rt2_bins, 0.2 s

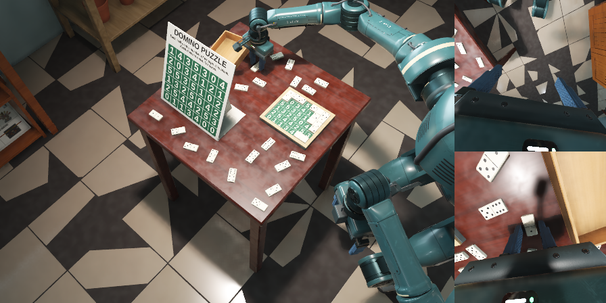R 437 -600 742, 0 0 -100, 55 -83 0, 34. L 395 131 960, 0 0 -100, 0 100 0, 110. Base. Camera 690 407 1879, -6 -50 -86, -98 18 -4

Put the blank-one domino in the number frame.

0 128 128 125 128 128 130 218 128 128 128 128 128 128 0 128 128 128
